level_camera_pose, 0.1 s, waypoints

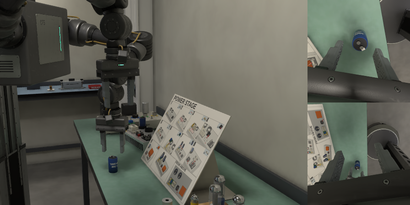R -99 178 910, 0 100 0, -88 0 -48, 60. L -153 401 1153, 0 100 0, -97 0 22, 59. Base. Camera 490, 0 19 98, 100 1 0
R475544477500600500412500452060 L462600538500600500403500522059 B500500500

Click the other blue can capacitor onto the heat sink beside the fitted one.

L461602539500600500403500524049 B500500499
